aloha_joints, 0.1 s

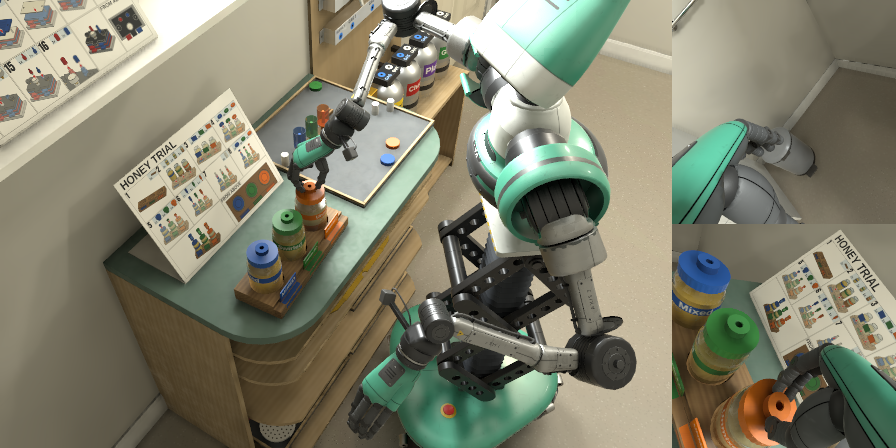R joints 96 54 -108 122 45 -63 79, 465 -131 964, 1 0 -100, 100 8 1, 23, tips 16 27 124, 23 65 125, 6 65 125, -10 43 56, -22 42 51. L joints -24 41 34 132 29 -86 38, 350 455 970, -1 1 -100, -82 -57 0, 96, tips 15 12 123, 21 -106 124, 4 -106 125, -12 -107 122, -28 -104 102. Torso joints 321. Base. Camera 448 1001 2083, -3 -67 -74, -100 5 -1
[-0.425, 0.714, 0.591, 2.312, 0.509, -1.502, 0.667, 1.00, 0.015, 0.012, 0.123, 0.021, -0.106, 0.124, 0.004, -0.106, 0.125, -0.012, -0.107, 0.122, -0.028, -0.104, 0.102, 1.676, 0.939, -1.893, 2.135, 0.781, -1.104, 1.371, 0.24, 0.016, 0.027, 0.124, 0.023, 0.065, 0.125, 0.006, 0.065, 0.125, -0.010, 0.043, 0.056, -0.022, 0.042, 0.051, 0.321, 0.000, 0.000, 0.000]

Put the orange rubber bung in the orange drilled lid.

[-0.424, 0.715, 0.590, 2.311, 0.508, -1.503, 0.667, 1.00, 0.015, 0.012, 0.123, 0.021, -0.106, 0.124, 0.004, -0.106, 0.125, -0.012, -0.107, 0.122, -0.028, -0.104, 0.102, 1.670, 0.937, -1.895, 2.132, 0.773, -1.100, 1.375, 0.08, 0.016, 0.034, 0.123, 0.023, 0.062, 0.125, 0.006, 0.062, 0.124, -0.010, 0.043, 0.056, -0.021, 0.041, 0.052, 0.321, 0.000, 0.000, 0.000]
